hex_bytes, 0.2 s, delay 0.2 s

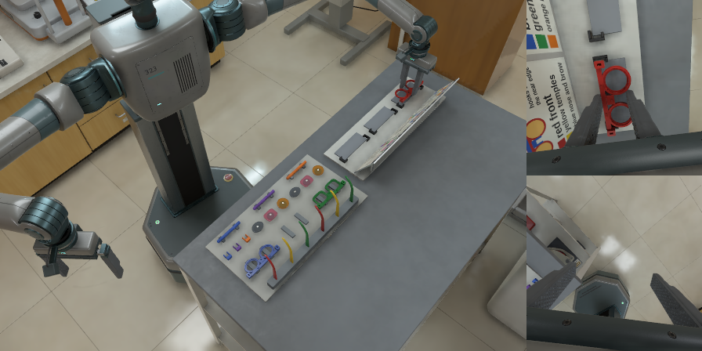R -489 1050 480, 0 100 0, -100 0 6, 128. L 451 1270 1271, 0 100 0, -72 0 69, 41. Base. Camera 1316, -5 81 58, 100 7 0

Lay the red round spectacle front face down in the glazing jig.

80080080080080080000080F7FD805800800800FC4800800800
